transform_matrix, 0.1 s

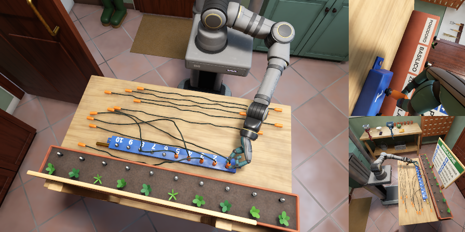R 587 150 64, 53 -68 -50, 82 57 9, 2, tips 12 29 104, 13 49 105, 5 38 53. Base. Camera 795 17 892, -40 -12 -91, -20 98 -4
matrix: -0.225 0.817 0.531 0.587 0.457 0.569 -0.683 0.150 -0.861 0.089 -0.501 0.064; gripper: 0.002; thumb: 0.012 0.029 0.104; index: 0.013 0.049 0.105; middle: 0.005 0.038 0.053
base: 0.000 0.000 0.000

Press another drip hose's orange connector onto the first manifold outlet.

matrix: -0.193 0.814 0.549 0.584 0.483 0.565 -0.669 0.148 -0.854 0.136 -0.502 0.047; gripper: 0.000; thumb: 0.018 0.060 0.088; index: 0.019 0.019 0.089
